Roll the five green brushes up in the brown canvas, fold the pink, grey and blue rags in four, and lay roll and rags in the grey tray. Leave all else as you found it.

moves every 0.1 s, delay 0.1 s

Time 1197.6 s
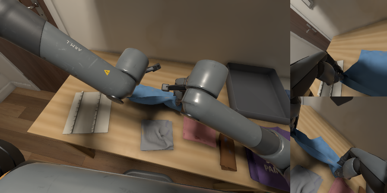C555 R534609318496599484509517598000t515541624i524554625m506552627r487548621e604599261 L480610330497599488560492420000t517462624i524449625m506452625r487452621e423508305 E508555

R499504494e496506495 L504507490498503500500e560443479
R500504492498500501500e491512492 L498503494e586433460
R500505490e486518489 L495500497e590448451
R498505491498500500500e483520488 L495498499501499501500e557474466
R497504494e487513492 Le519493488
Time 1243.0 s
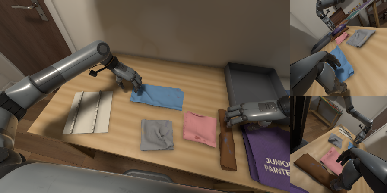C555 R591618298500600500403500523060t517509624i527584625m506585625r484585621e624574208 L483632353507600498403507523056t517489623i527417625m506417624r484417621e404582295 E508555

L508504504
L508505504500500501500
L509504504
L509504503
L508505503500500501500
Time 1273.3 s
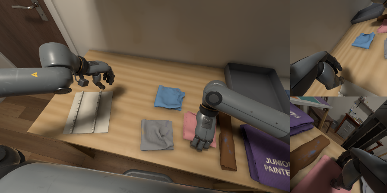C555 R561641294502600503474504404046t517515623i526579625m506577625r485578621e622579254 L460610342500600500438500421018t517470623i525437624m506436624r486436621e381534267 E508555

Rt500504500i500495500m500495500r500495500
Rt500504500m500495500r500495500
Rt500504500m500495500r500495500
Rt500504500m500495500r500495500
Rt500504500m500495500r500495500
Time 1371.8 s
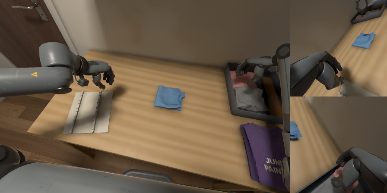C555 R611612353503600496466504594045t517516623i526578624m506578624r485578621e605601254 L460610342500600500438500421018t517470623i525437624m506436624r486436621e381534267 E508555

R457504497500484501500
R458506498499484501500
R458506498500485500500
R457506498500485500500
R458506498499485501500
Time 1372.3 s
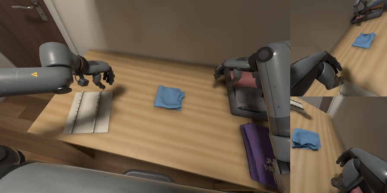C555 R587615352503600498440504580046t517516623i526578624m506578624r485578621e602604255 L460610342500600500438500421018t517470623i525437624m506436624r486436621e381534267 E508555

R458505498500485501500
R457505498500485501500
R458506498500485500500
R459506498500485500500
R462507499500487500500
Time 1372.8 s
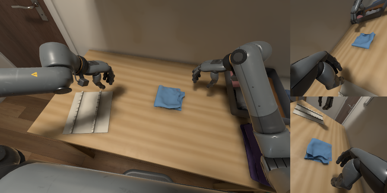C555 R564618350504600498420504559046t517516623i526578624m506578624r485578621e597605260 L460610342500600500438500421018t517470623i525437624m506436624r486436621e381534267 E508555

R467509499500490500500
R469509500500492501500e487504507
R469509500500492501500e486504508
R469510500500491500500
R469510500500491500500
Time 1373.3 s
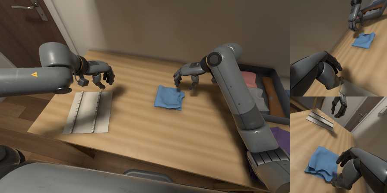C555 R546623350504600499410504543046t517516623i526578624m506578624r485578621e590606265 L460610342500600500438500421018t517470623i525437624m506436624r486436621e381534267 E508555

R469509500500492500500
R469509499500492500500
R469509500500491500500
R471509500500492500500
R479510500500495500500
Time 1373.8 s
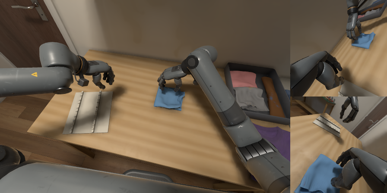C555 R528628350505600499404505527046t517516623i526578624m506578624r485578621e584606271 L460610342500600500438500421018t517470623i525437624m506436624r486436621e381534267 E508555

R489510499500497500500
R493509500
R493509500500499501500
R493510500500498501500
R494509500
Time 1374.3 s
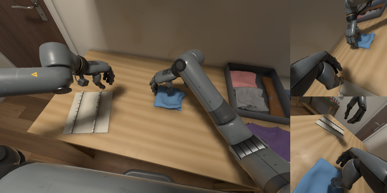C555 R522634350504600499403504522046t517516623i526578624m506578624r485578621e581607271 L460610342500600500438500421018t517470623i525437624m506436624r486436621e381534267 E508555

R496505500
hold
hold
hold
R500504500
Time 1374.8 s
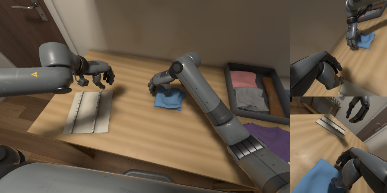C555 R521635350504600499402504521046t517516623i526578624m506578624r485578621e581607271 L460610342500600500438500421018t517470623i525437624m506436624r486436621e381534267 E508555

R500508500
R500510500
R501509500
R501505500
hold
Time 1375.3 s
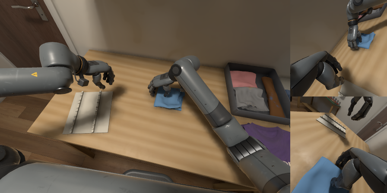C555 R521640350504600499402504522046t517516623i526578624m506578624r485578621e580608270 L460610342500600500438500421018t517470623i525437624m506436624r486436621e381534267 E508555

R500500500
hold
hold
R500501499
R500502499
R500502500
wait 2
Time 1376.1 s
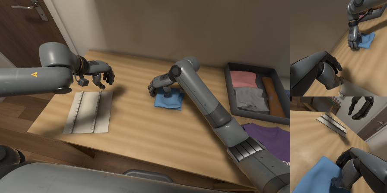C555 R521641350504600499402504522046t517516623i526578624m506578624r485578621e580608270 L460610342500600500438500421018t517470623i525437624m506436624r486436621e381534267 E508555

R500501500
R500502500
R500502500
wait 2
R500502500
R500503500t500499500
hold
R501503500500500499500i500501501
hold
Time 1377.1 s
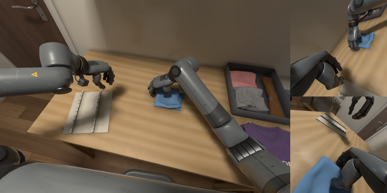C555 R521641351504600499402504522046t517515623i526577624m506578624r485578621e580608270 L460610342500600501438500421018t517470623i525437624m506436624r486436621e381534267 E508555

hold
Rt500503500i500498500m500498500r500497500
R502504499t500505500i499494500m500495500r500495500
Rt500505500r500495500
R503504499t500505500m500495500r500495500
Rt500504500i499493499m500495500r500494500
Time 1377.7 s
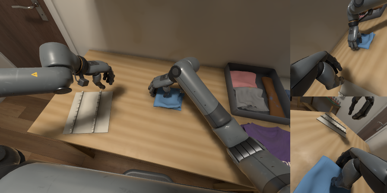C555 R521641351504600499402504521039t517519624i526575625m506574624r485573621e581608270 L460610342500600500438500421018t517470623i525437624m506436624r486436621e381534267 E508555

R504504500t500504500i499493499m500495500r500494500
Rt500504500m500495500r501494500
R503503499t500504500i500496500m500495500r501494500
Rt500504500i500496500m500495500r501494500
R502503500t500504500i500496500m500495500r501494500
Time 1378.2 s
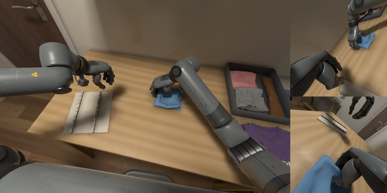C555 R522641350504600499402505522027t517524624i525568624m506566624r486564621e581608270 L460610342500600500438500421018t517470623i525437624m506436624r486436621e381534267 E508555

R503503500t500505500i500495500m500495500r501494500
Rt500506500i500495500m500495500r501494500
R502503499t500506500i500495500m500495500r501494499
Rt500506500i500495500m500495500r501494499
R502504500t500507500i499495500m500494500r501494500
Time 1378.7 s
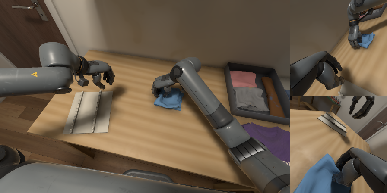C555 R523641350505600499402505522017t517528624i525562625m506560625r487555621e581608270 L460610342500600501438500421018t517470623i525437624m506436624r486436621e381534267 E508555

R502504500t500502500i499494500m500494500
Rt500502499i499494499m500494499r500495500
R501504500i499493499m500493499
Ri499494500m500493499
hold
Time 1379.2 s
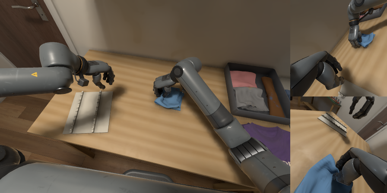C555 R523641350505600499402505521007t517529624i524554625m506552625r487548621e582608270 L460610342500600500438500421018t517470623i525437624m506436624r486436621e381534267 E508555

Ri499494499
Rt500507499i500496499
Rt501514497i499494497m500496498
Rt501520494i499491496m500494497
Rt502520494i499490496
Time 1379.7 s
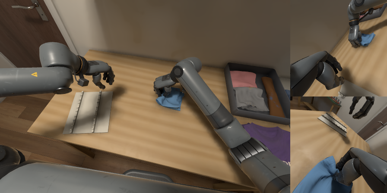C555 R523641350505600500402505521003t517531624i524550625m506550625r487548621e582608270 L460610342500600501438500421018t517470623i525437624m506436624r486436621e381534267 E508555

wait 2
Rt502519494m500493497
R502504499
hold
Ri499489496m500492496
R501502500
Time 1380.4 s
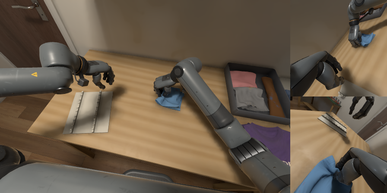C555 R523641350504600500402504521001t517532624i524550625m506550625r487548621e582608269 L460610342500600500438500421018t517470623i525437624m506436624r486436621e381534267 E508555

R501499500t502520494
R501496500
R501494500
R500493500i499490496
R500493500
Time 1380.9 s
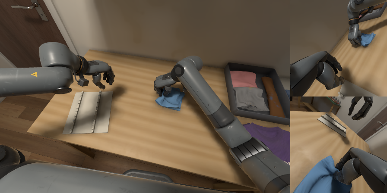C555 R523639350505600499402505521001t517532624i524549624m506550626r487548621e582608270 L460610342500600500438500421018t517470623i525437624m506436624r486436621e381534267 E508555

R500493500
R501493500
R501493499
R501492499
R501492500
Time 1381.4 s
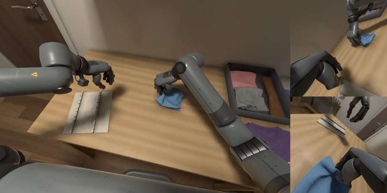C555 R524635350505600499402505521001t517532624i524549624m506550626r487548621e583607270 L460610342500600500438500421018t517470623i525437624m506436624r486436621e381534267 E508555

R501493500
R501493500
R501493500
R500493500
R500492500
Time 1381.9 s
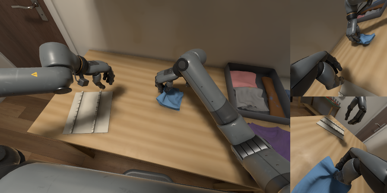C555 R524631350505600499402505521001t517532624i524549624m506550626r487548621e583606271 L460610342500600500438500421018t517470623i525437624m506436624r486436621e381534267 E508555

R500494500
hold
hold
hold
R502494499e498501500
R503489499
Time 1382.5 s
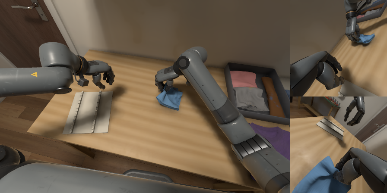C555 R525628350505600499402505521001t517532624i524549624m506550626r487548621e583606272 L460610342500600500438500421018t517470623i525437624m506436624r486436621e381534267 E508555

R503487500
R503487500500501500500
R503487500
R503487500
R503487499500501501500
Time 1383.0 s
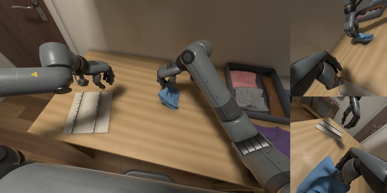C555 R526621350505600499403505522001t517532624i524549624m506550626r487548621e584604273 L460610342500600500438500421018t517470623i525437624m506436624r486436621e381534267 E508555

R504487499
R505485500500502501500
R506481501500503501500
R507480501500503501500
R507480501500504502500
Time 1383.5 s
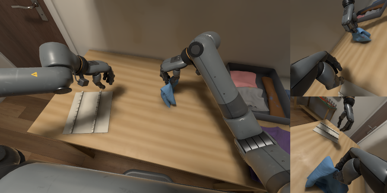C555 R529612350503600499404503526001t517532624i524549624m506550626r487548621e585603274 L460610342500600500438500421018t517470623i525437624m506436624r486436621e381534267 E508555

R508480501500504502500
R509481500501504501500
R514483500501507501500
R520487500500510501500
R523488499500510501500
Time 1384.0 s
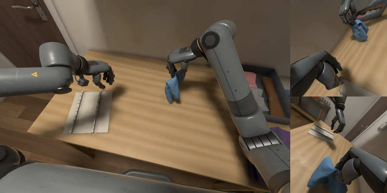C555 R536602350500600500408500538001t517532624i524549624m506550626r487548621e588602274 L460610342500600500438500421018t517470623i525437624m506436624r486436621e381534267 E508555

R524489499501511501500
R523488500501511501500
R523488500500510501500
R523488499500510501500
R524489499501511501500e505502493
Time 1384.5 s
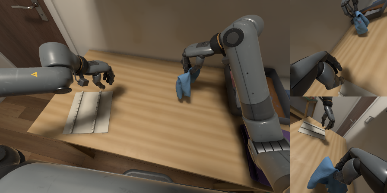C555 R549596349498600502417497556001t517532624i524549624m506550626r487548621e593602270 L460610342500600500438500421018t517470623i525437624m506436624r486436621e381534267 E508555

R528492499501513500500
R532495499500514500500
R534496498500514500500
R535497498500514500500
R535496498500514500500
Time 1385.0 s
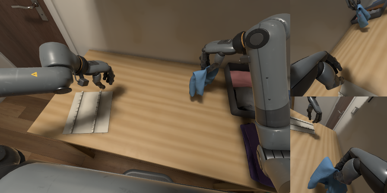C555 R566593349498600503435496576001t516532624i524549624m506550626r487548621e598603264 L460610342500600500438500421018t517470623i525437624m506436624r486436621e381534267 E508555

R534496498501514500500
R534496498501515500500
R534496498500515500500
R534496498500514500500
R534497498500514500500e503500493
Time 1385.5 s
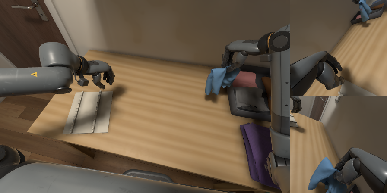C555 R585591348498600504458495591001t516532624i524549624m506550626r487548621e602602258 L460610342500600500438500421018t517470623i525437624m506436624r486436621e381534267 E508555

R534498498500514500500e503501494
R533500498500513499500
R532501498500512499500
R532501498500512500500
R533501498500513500500
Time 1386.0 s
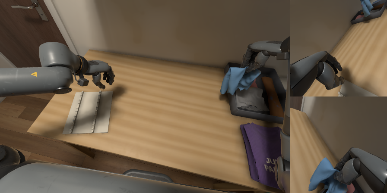C555 R604590347499600505482495598001t515532624i524549624m506550626r487548621e604602255 L460610342500600500438500421018t517470623i525437624m506436624r486436621e381533267 E508555

R533501498499513499500
R533501498499513499500
R532501499500513499500
R532501499500513500500
R533501498500513500500
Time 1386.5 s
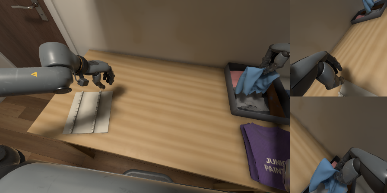C555 R622591346500600504507496600001t515532624i524549624m506550626r487548621e607600253 L460610342500600500438500421018t517470623i525437624m506436624r486436621e381533267 E508555

R533501498500513499500
R530501498500512499500
R518500499500507500500i499490496
hold
hold
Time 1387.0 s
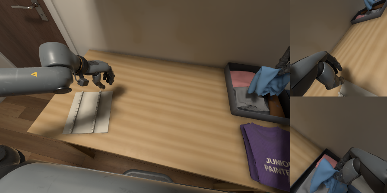C555 R634592346501600503523496597001t515532624i524548624m506550626r487548621e609599252 L460610342500600500438500421018t517470623i525437624m506436624r486436621e381533267 E508555

R499499500500500499500
hold
hold
hold
hold
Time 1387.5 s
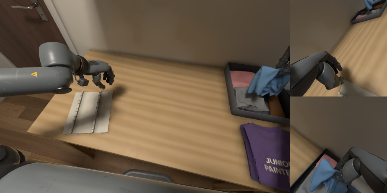C555 R634591346502600503523496597001t515532624i524548624m506550626r487548621e609599252 L460610342500600500438500421018t517470623i525437624m506436624r486436621e381533267 E508555

hold
hold
hold
hold
hold
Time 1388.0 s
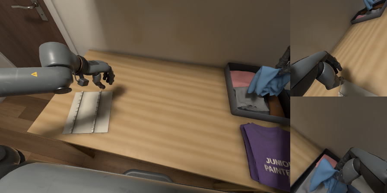C555 R634591346502600503523496597001t515532624i524548624m506550626r487548621e609599252 L460610342500600500438500421018t517470623i525437624m506436624r486436621e381533267 E508555

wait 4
R499505496
R499511493
R499513492
R498512491
R498512492
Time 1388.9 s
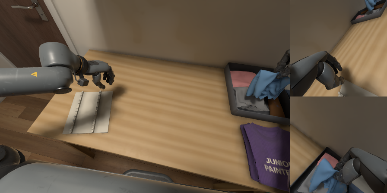C555 R633596343502600504523496597001t515532624i524548624m506550626r487548621e607602248 L460610342500600500438500421018t517470623i525437624m506436624r486436621e381533267 E508555

R498512493
R500511498499500500500
R501510504
R502510508498500501500
R502510508
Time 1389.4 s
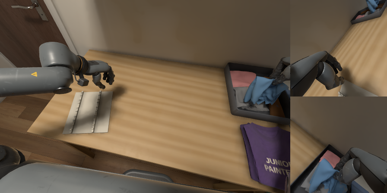C555 R633602342501600502523497597001t515532624i524548624m506550626r487548621e606604246 L460610342500600500438500421018t517470623i525437624m506436624r486436621e381534267 E508555

R502509508499500500500
R501509507499500500500
R501508507498500500500
R502508508
R503508509499500500500
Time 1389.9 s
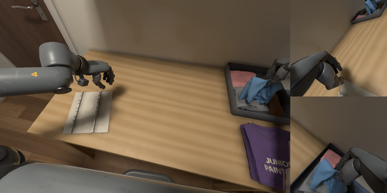C555 R634607346501600499523501597001t515532624i524548624m506550626r487548621e606603249 L460610342500600500438500421018t517470623i525437624m506436624r486436621e381534267 E508555

R502508509499500501500
R502507508498500501500
R502507508
R502508508499500500500
R502508508498500500500
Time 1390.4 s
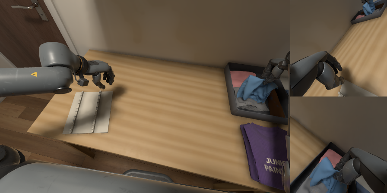C555 R635612351499600496523504597001t515532624i524548624m506550626r487548621e606601253 L460610342500600500438500421018t517470623i525437624m506436624r486436621e381533267 E508555

R502508508
R502508508499500500500
R501509508498499500500
R502509508
R502509508499499500500t504521493
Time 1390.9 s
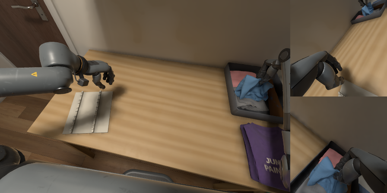C555 R636617355499600493522507597001t515532624i524548624m506550626r487548621e606599257 L460610342500600500438500421018t517470623i525437624m506436624r486436621e381534267 E508555

R502509509499499500500
R502509508498499501500
R502508507498499501500
R501504505499499500500
R500501502
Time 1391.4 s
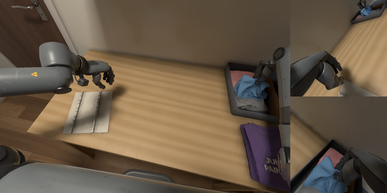C555 R637621360498599489520511597001t515532624i524548624m506550626r487548621e605597261 L460610342500600500438500421018t517470623i525437624m506436624r486436621e381533266 E508555

hold
hold
hold
hold
R501503503499499500500
R502505506498498500500
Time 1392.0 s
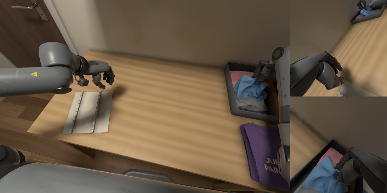C555 R638621360498599489519511598001t515532624i524548624m506550626r487548621e605597262 L460610342500600500438500421018t517470623i525437624m506436624r486436621e381533267 E508555

R502505508498498500500
R502506508498498500500
R502507508498498500500
R502506508498498501500
R502506508498498501500
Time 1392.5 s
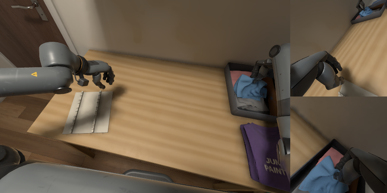C555 R639625364498599485515515598001t515532624i524548624m506550626r487548621e605593268 L460610342500600500438500421018t517470623i525437624m506436624r486436621e381533267 E508555

R502506508498497500500
R502506506498497500500
R502506505498498500500
R501506505498498500500
R500506505498497500500
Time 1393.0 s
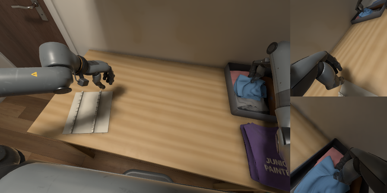C555 R640628368498598481510519598001t515532624i524548624m506550626r487548621e604589274 L460610342500600500438500421018t517470623i525437624m506436624r486436621e381533267 E508555

R501507505498497500500
R501507505498497500500
R501507505497497500500
R501506505498497500500
hold
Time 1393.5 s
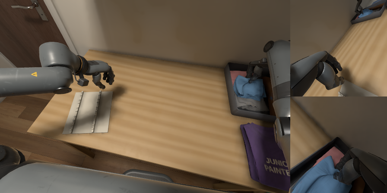C555 R640632371499597476505524597001t515532624i524548624m506550626r487548621e602584280 L460610342500600500438500421018t517470623i525437624m506436624r486436621e381534267 E508555

hold
R500500500
hold
hold
hold
hold
